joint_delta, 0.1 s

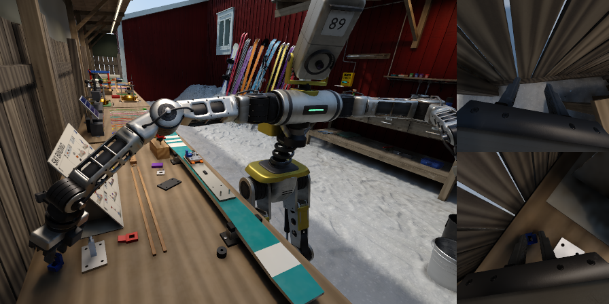R joints 91 90 -148 40 -69 50 81, 96 -819 43, -26 -32 -91, -77 64 0, 25. L joints 95 48 -98 103 -117 55 -131, 575 171 224, 62 -18 -76, -28 -96 0, 50. Torso joints 459. Base. Camera 675 -640 515, -83 44 -36, 45 89 6

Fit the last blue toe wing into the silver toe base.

R391462502474624464469500
